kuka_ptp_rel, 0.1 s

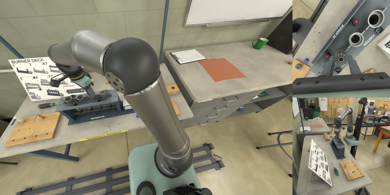R joints -47 22 -3 88 -1 70 89, 419 368 210, 2 -2 -100, 70 71 0, 36. Torso joints 431. Base. Camera 5 135 635, 59 -12 -80, -20 -98 0

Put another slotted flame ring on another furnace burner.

PTP_REL {A1 0.05, A2 0.02, A3 -0.01, A4 0.46, A5 0.00, A6 -0.49, A7 -0.05}
GRIP(25.6)
